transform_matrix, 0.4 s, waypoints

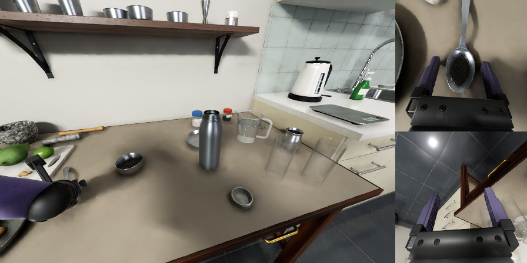R 321 -231 238, 0 0 -100, 0 100 0, 68. L 191 514 18, 21 79 -58, 97 -26 0, 62. Camera 158 46 363, 76 44 -48, 50 -87 0
right matrix: -1.000 0.001 -0.003 0.321 0.001 1.000 -0.001 -0.231 0.003 -0.001 -1.000 0.238; gripper: 0.068
left matrix: 0.153 0.965 0.213 0.191 0.559 -0.262 0.787 0.514 0.815 -0.002 -0.580 0.018; gripper: 0.062

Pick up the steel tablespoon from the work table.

right matrix: -1.000 0.001 -0.001 0.321 0.001 1.000 0.000 -0.232 0.001 0.000 -1.000 0.238
left matrix: 0.170 0.965 0.200 0.191 0.616 -0.262 0.743 0.518 0.769 -0.003 -0.639 0.074
